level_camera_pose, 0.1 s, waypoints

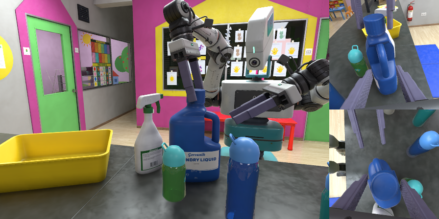R 98 87 618, 24 96 -13, -46 0 -89, 76. L 221 152 611, -85 52 12, 14 0 99, 55. Camera 358, 0 21 98, 100 1 0
R525522405524596487454500411076 L555538403415552512514500599055

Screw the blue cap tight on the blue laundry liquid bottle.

R525522405517598493467499406076 L555538403416552512514500599055
